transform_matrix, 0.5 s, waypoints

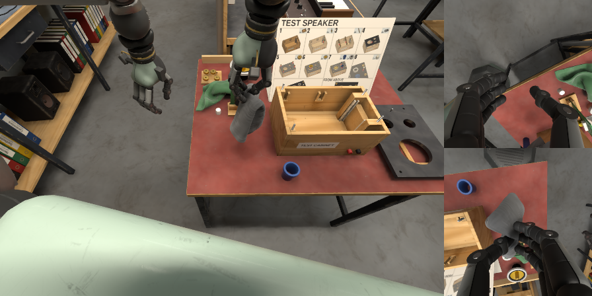R 508 49 1062, -2 9 -100, -18 98 9, 6, tips 0 -16 145, 23 2 146, 0 8 147, -23 -1 145. L 511 309 970, 0 1 -100, 94 -35 -1, 40, tips 0 30 145, 23 -28 146, 0 -28 146, -23 -28 147. Base. Camera 122 18 1404, 52 12 -85, 23 -97 0
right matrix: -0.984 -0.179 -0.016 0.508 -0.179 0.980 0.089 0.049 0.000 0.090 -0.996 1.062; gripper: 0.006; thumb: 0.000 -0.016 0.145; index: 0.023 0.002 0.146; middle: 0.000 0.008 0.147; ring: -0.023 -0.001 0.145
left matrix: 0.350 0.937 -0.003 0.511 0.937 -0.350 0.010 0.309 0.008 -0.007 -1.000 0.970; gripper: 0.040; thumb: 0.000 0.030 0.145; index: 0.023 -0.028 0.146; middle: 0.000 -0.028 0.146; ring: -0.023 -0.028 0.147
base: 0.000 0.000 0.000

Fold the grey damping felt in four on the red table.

right matrix: -0.979 -0.205 -0.008 0.542 -0.205 0.978 0.041 -0.006 0.000 0.042 -0.999 1.103; gripper: 0.000; thumb: 0.000 -0.009 0.142; index: 0.023 0.000 0.145; middle: 0.000 0.003 0.145
left ring: -0.023 -0.028 0.146
base: 0.000 0.000 -0.001
